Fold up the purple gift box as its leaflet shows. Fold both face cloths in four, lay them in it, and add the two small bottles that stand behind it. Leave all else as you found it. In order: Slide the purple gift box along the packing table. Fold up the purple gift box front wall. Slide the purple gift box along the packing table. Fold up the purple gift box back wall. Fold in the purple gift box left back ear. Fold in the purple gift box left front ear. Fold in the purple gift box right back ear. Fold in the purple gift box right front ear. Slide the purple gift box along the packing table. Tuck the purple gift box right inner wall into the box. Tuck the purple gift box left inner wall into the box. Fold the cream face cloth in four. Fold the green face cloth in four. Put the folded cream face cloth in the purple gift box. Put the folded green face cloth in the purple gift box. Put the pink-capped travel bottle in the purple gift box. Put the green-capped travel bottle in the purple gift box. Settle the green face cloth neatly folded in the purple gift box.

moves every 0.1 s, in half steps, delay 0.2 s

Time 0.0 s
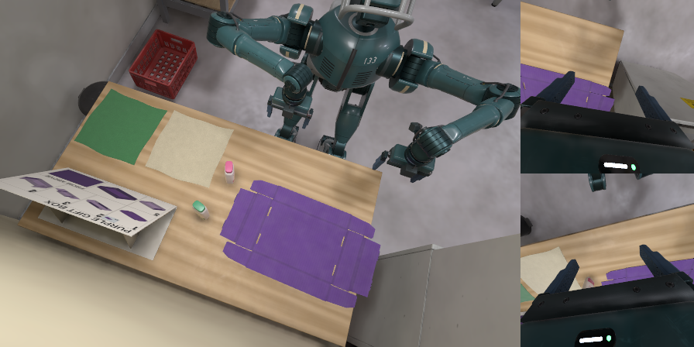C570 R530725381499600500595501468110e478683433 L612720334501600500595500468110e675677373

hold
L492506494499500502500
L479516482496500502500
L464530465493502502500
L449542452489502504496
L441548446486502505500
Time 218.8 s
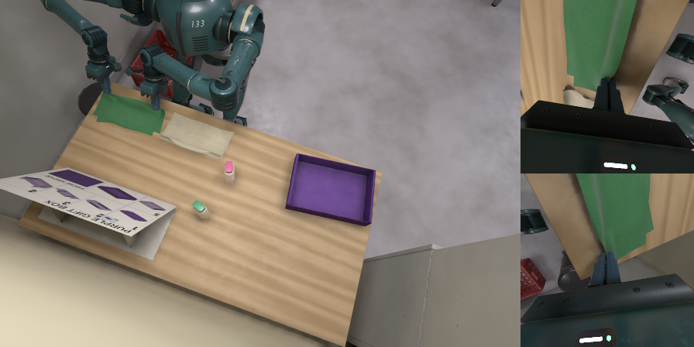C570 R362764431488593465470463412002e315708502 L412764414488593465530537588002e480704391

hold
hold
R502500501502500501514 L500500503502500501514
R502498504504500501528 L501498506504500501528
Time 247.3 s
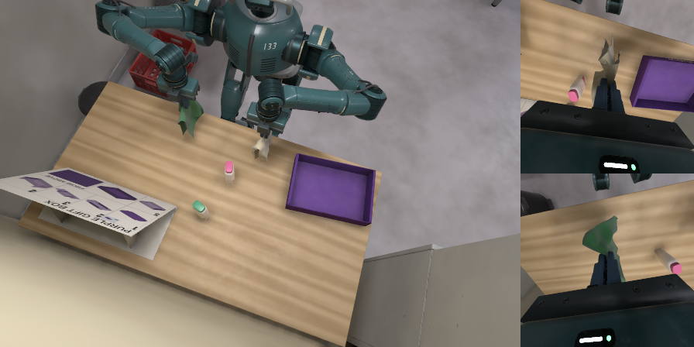C570 R450721389499600500596501473003e400684439 L515721364500600500595500468003e588686374

B500519500
B500515500
B500511500
L499500502498500499500 B500506500
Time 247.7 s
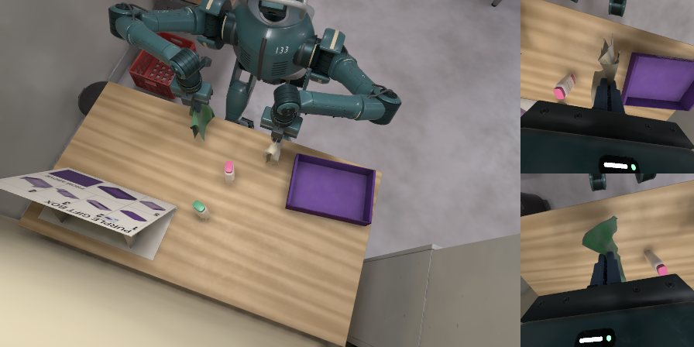C570 R458721386499600500596501473003e406684437 L523721361500600500595500468003e594687372

hold
hold
hold
hold
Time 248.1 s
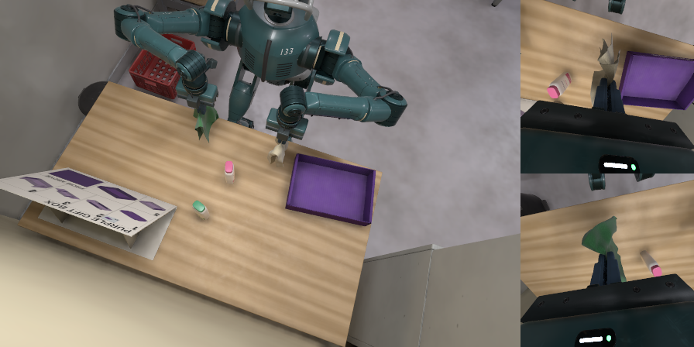C570 R460721385499600500596501473003e409684436 L526721360501600500595499468003e597686371

hold
hold
hold
hold
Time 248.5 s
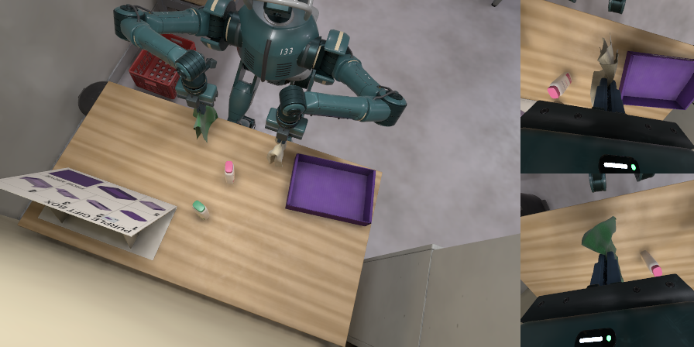C570 R460721385499600500596501473003e409684436 L526721360501600500595499468003e597686371

hold
hold
hold
hold
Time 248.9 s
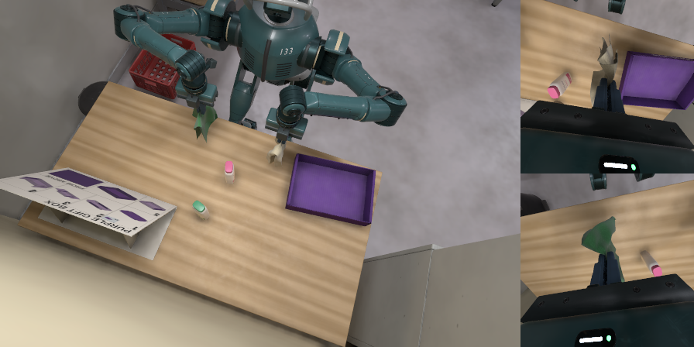C570 R460721385499600500596501473003e409684436 L526721360501600500595499468003e597686371

hold
hold
hold
hold
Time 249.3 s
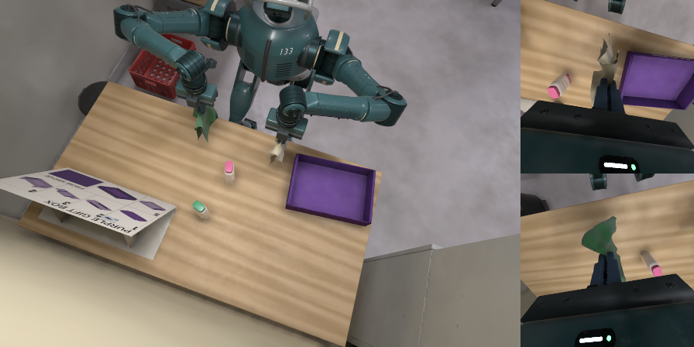C570 R460721385499600500596501473003e409684436 L526721360501600500595499468003e597686371

hold
hold
hold
hold
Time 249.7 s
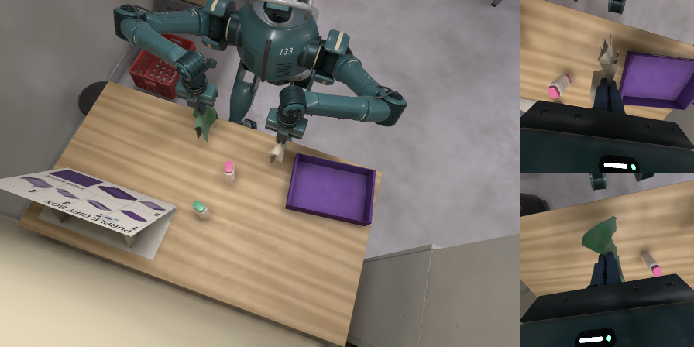C570 R460721385499600500596501473003e409684436 L526721360501600500595499468003e597686371

hold
hold
hold
L505494494500498500500
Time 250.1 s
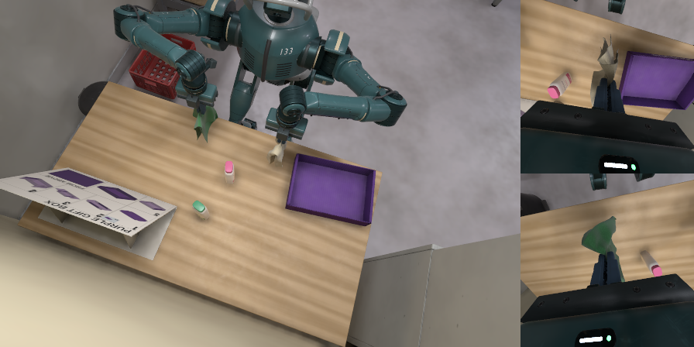C570 R460721385499600500596501473003e409684436 L526721360501600500595499468003e597686371

L512488487500496500500e508488509
L521480478500494500500e516480515
L529476472500492500500e519484514
L534478468500492500500e522494511
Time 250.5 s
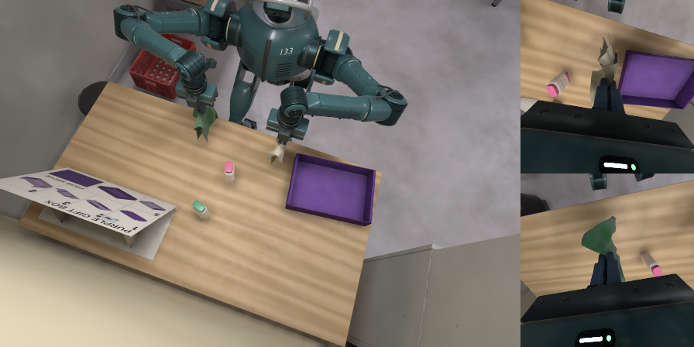C570 R460721385499600500596501473003e409684436 L528719359501600500595499470003e599684373

L538484469500494500500e525494514
L542490471500494500500e528492516
L542496474e528496513
L543498472500496500500e527504510
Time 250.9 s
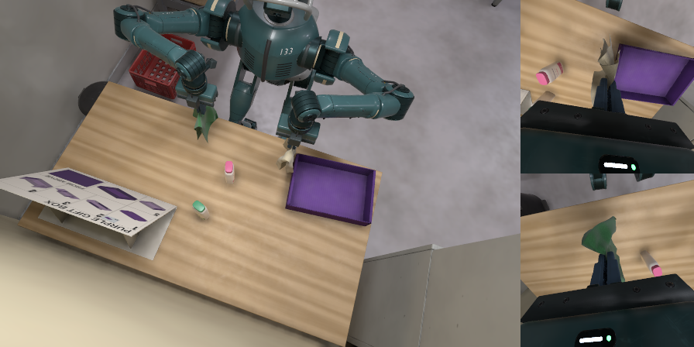C570 R460721385499600500596501473003e409684436 L535715352500600500597500475003e604682376

L543500472500496500500
L540506473500496500500
L536518475
L525532484500498500500
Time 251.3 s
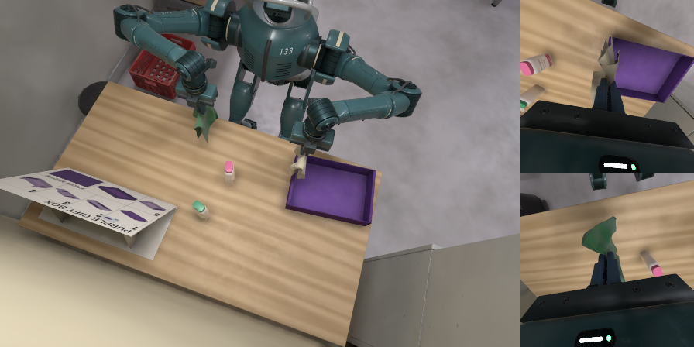C570 R460721385499600500596501473003e409684436 L545715346500600500597500478003e609684377

L514544491
L505550496
L500550500
L500546500
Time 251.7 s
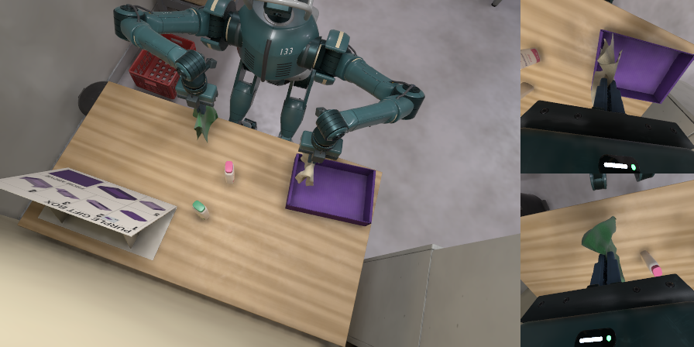C570 R460721385499600500596501473003e409684436 L549722343500600500598500479003e613689377

L500538500
L498530499e504504501
L497520500
L499510502
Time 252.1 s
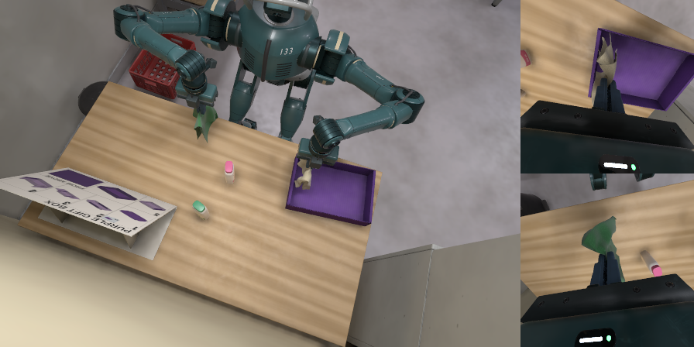C570 R460721385499600500596501473003e409684436 L549731343500600500598500479003e614692377

hold
hold
hold
hold
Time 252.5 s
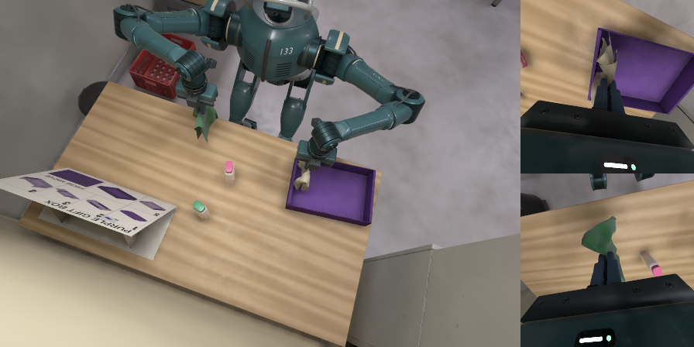C570 R460721385499600500596501473003e409683436 L549734343500600500598500479003e615692377

hold
hold
hold
hold
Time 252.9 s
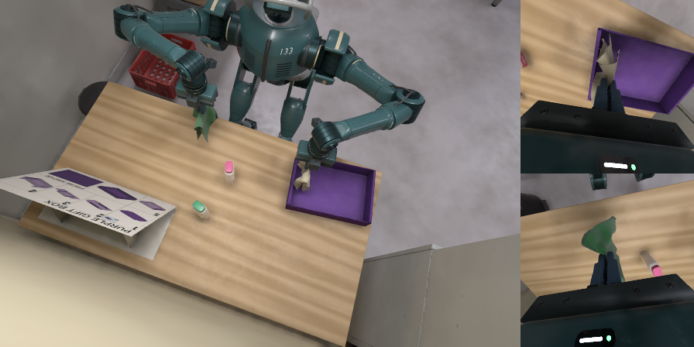C570 R460721385499600500596501473003e409683436 L549733343500600500598500479003e615692377

hold
hold
hold
hold
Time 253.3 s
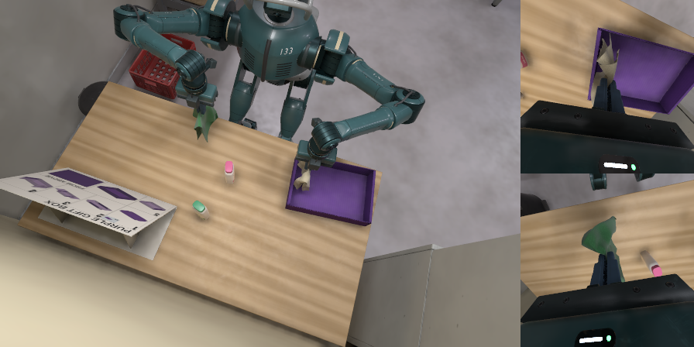C570 R460721385499600500596501473003e409683436 L549733343500600500598500479003e615692377

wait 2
L515516496499498504500
L529532494501498508500
L538538493502500511500
L537532490502500511500
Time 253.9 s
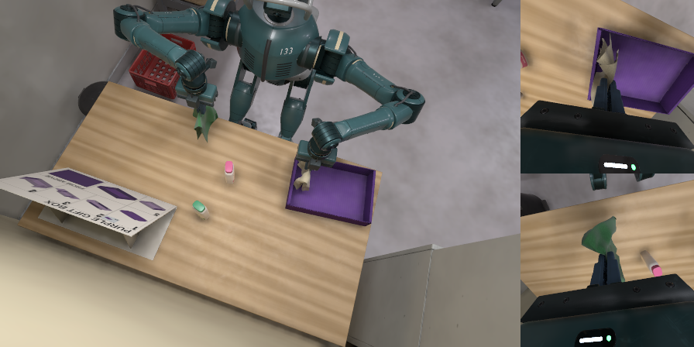C570 R460721385500600500596501473003e409683436 L550734343499600500598501479003e616693378

L539532492503500512500
L540532493505500514500
L539532494504500515500
L538530493502500514500
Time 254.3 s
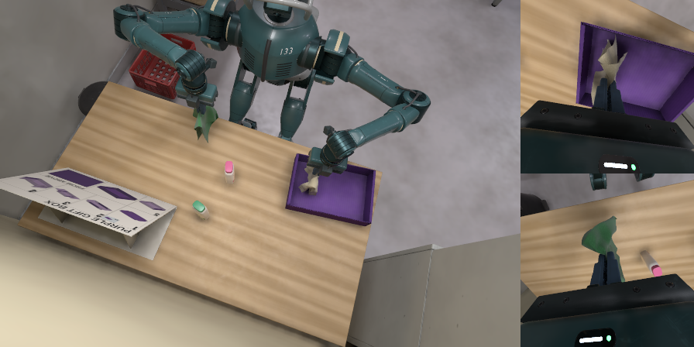C570 R460721385499600500596501473003e409683436 L558742342490600502597510479003e625700382

L538532493502500514500
L538534493504500515500
L538534493504500515500
L536534492502500514500
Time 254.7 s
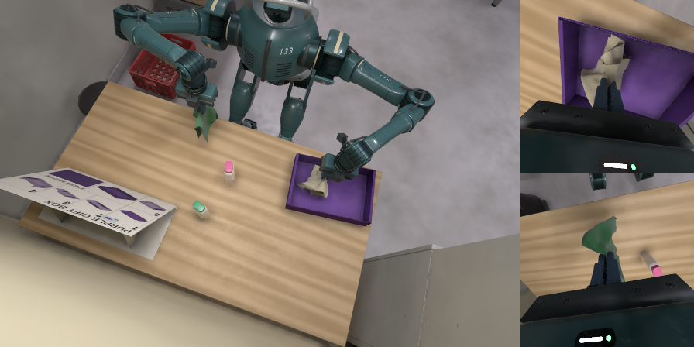C570 R460721385499600500596501473003e409683436 L567750340478598504595522480003e634707389

L536536492502500514500
L535536494504500515500
L535536494504500515500
L532534494503500512500
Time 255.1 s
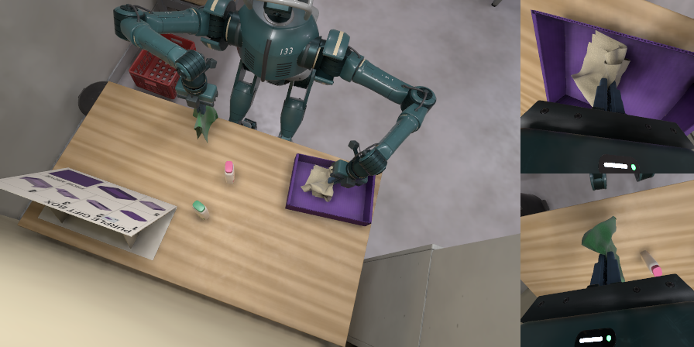C570 R460721385499600500596501473003e409683436 L574756339469595506593531480003e638711394

L519520494501498508500
L507508498
hold
L500500500
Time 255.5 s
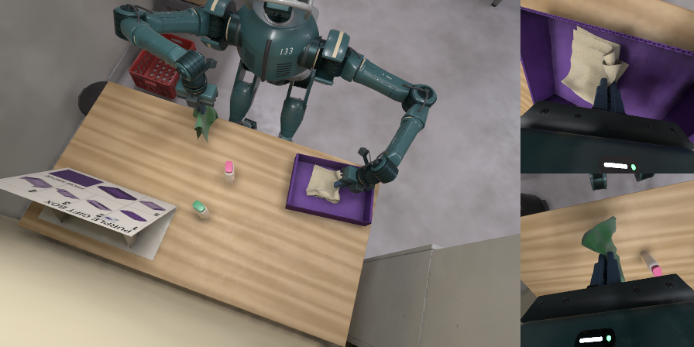C570 R460721385499600500596501473003e409683436 L580763338461592508590540481003e641714398

hold
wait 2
L497500500502502501500
hold
L498500499500500500500
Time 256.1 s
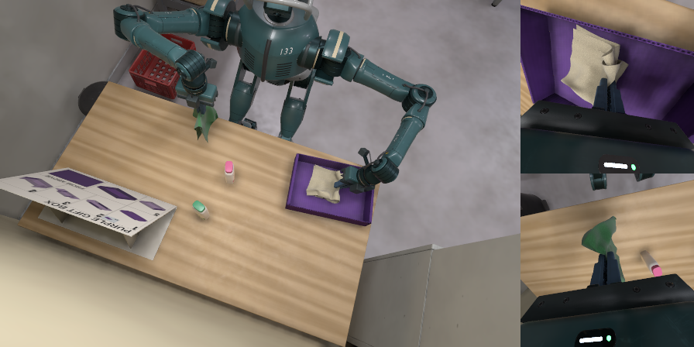C570 R460721385499600500596501473003e409683436 L580763338460591508589541481003e641714398

L500500500
hold
hold
hold
L508500499500500497500
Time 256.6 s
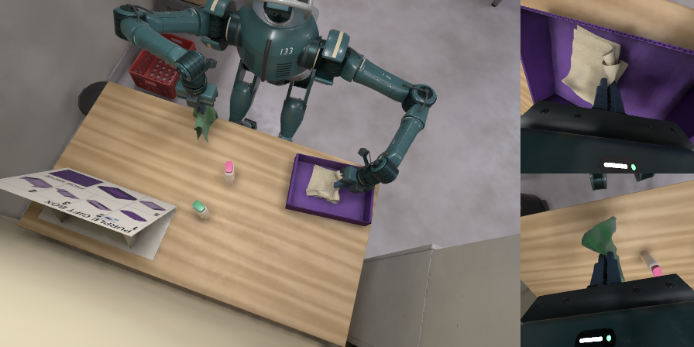C570 R460721385499600500596501473003e409683436 L580763338460591508589540481003e641714397

L518500496499500492500
L526502495498500486500
L533502492498500483500
L536502492496500482500
L536502492496500485500
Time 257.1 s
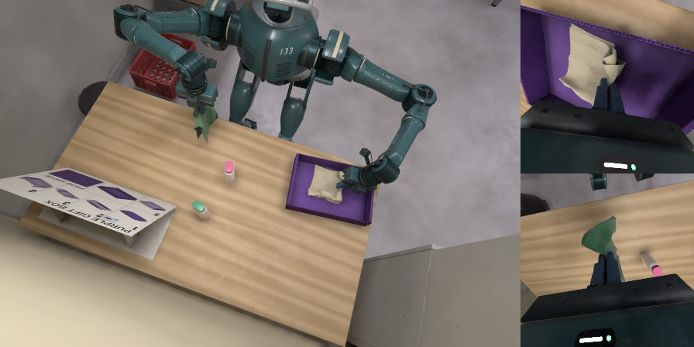C570 R460721385499600500596501473003e409683436 L583763337466594507592535481003e641714397

L533502492498500486500
L529502494497500488500
L521502496497500490500
L515502496499500494500
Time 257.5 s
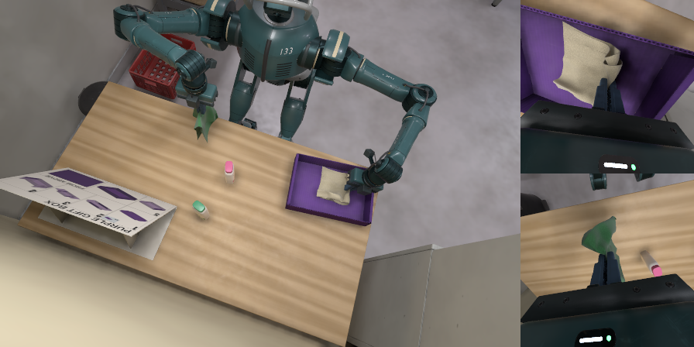C570 R460721385499600500596501473003e409683436 L591764335476597505595524480003e641713398

L508502496500500497500
hold
hold
hold
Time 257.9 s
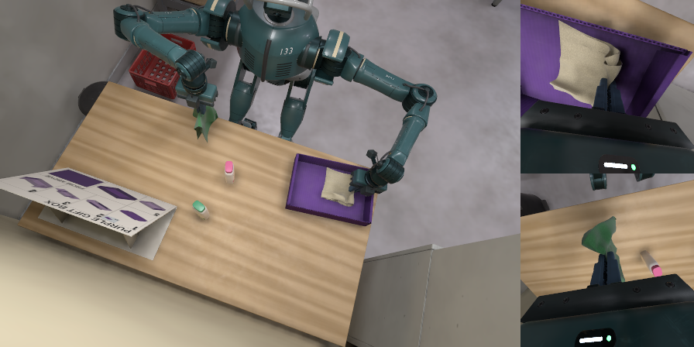C570 R460721385499600500596501473003e409683436 L594764335481598504596519480003e641713398

hold
L502500501500500497510
L502498501498500496519
L503496500498500493500
L504494498499500492508
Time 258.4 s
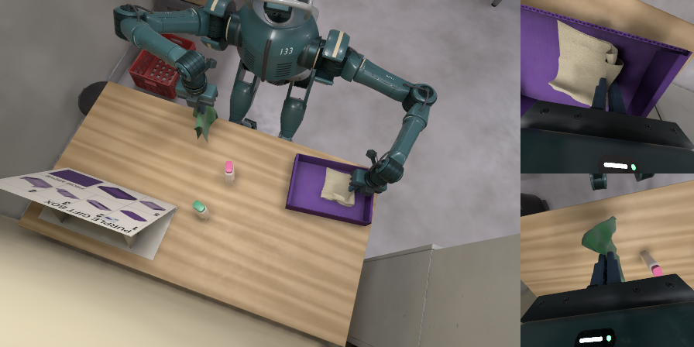C570 R460721385499600500596501473003e409683436 L594764335483598503596518479015e641713398

L507488498498500489500
L508480499497500488500
L510468497497500488500
L510456497498500486500e492480491
